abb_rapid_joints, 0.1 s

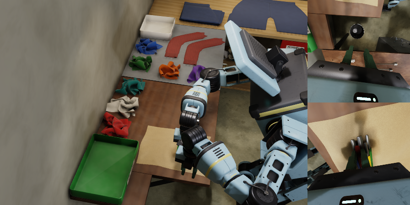R joints 111 -13 -87 71 -101 92 -7, 455 152 31, 0 0 -100, 100 -1 0, 14. L joints 139 76 -93 118 -80 101 -57, 418 387 171, 0 0 -100, -98 17 0, 32. Torso joints 353. Base. Camera 399 1349 1387, 13 -74 -67, -98 -20 3
T_ROB_R: MoveAbsJ [111.4,-12.8,-86.5,70.8,-100.8,92.2,-6.5], vmax, fine, tool0;
T_ROB_R: g_MoveTo 14.1;
T_ROB_L: MoveAbsJ [139.2,76.4,-93.1,118.2,-79.6,100.9,-57.4], vmax, fine, tool0;
T_ROB_L: g_MoveTo 32.0;
Set_torso [352.7];
Set_base [0.0,0.0,0.0];

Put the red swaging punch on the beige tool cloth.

T_ROB_R: MoveAbsJ [111.4,-12.8,-86.5,70.7,-100.8,92.2,-6.6], vmax, fine, tool0;
T_ROB_R: g_MoveTo 29.1;
Set_base [0.0,-0.2,0.0];
